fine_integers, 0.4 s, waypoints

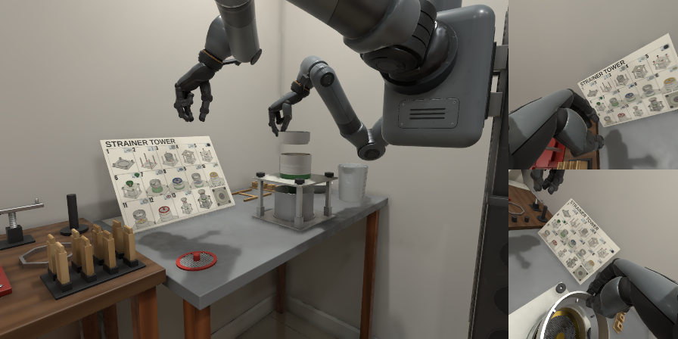R 490 -56 286, -1 -1 -100, 98 18 -1, 0, tips 16 41 123, 24 54 124, 6 53 124, -14 42 56. L 585 227 335, -2 1 -100, -96 -28 1, 23, tips 17 -27 124, 25 -66 125, 6 -67 124, -13 -40 67. Base. Camera -35 775 312, 60 -79 -15, -80 -61 0
48953,-5572,28632,20063,24139,-192,0,1635,4150,12275,2416,5444,12417,560,5286,12390,-1351,4230,5625,58493,22686,33464,25103,-18836,-316,2299,1681,-2702,12382,2529,-6649,12468,560,-6652,12448,-1311,-4028,6667,0,0,0

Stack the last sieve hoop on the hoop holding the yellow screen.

48560,-5850,26297,20499,24682,-1738,0,2319,7825,10089,2312,3506,11442,560,3482,11322,-1339,4234,5617,58470,22717,33470,25104,-18834,-315,2290,1693,-2711,12383,2525,-6656,12467,560,-6659,12445,-1320,-4021,6616,1,0,0
